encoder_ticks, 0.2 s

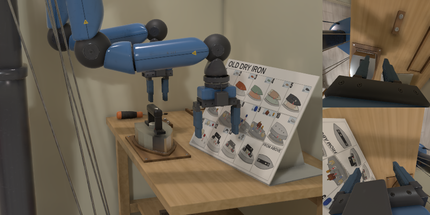R joints 14 -1 97 0 -95 76, 420 -300 912, 0 1 -100, -100 0 0, 94. L joints -22 -8 108 0 -99 -66, 360 100 933, 0 -1 -100, 100 3 0, 39. Torso joints 841. Base. Camera -77 -1615 1296, 25 94 -22, 97 -26 -3
2210,2035,3148,2053,964,2910,94,1795,1954,3273,2053,916,1297,39,841,0,0,2048

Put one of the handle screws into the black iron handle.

2209,2035,3147,2052,964,2911,94,1896,1958,3234,2047,952,1203,29,841,0,0,2048
